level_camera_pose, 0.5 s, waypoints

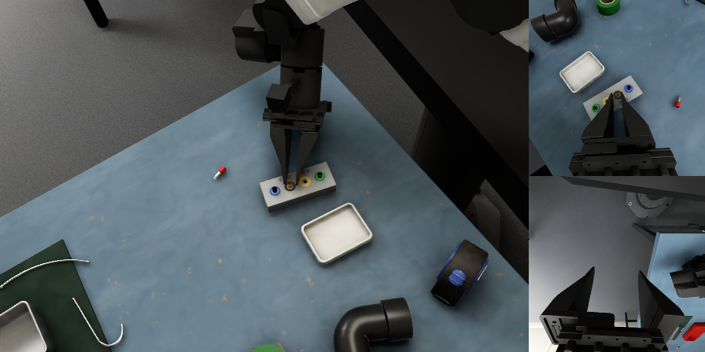R -89 443 698, -4 100 -3, 44 -1 -90, 75. L -23 602 324, -11 75 -65, -99 0 16, 14. Camera 635, -9 88 47, 99 10 0
R478611424496600497544499410075 L494650331489575435401500516014

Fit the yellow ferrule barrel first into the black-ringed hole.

L497642331489574434401499516014
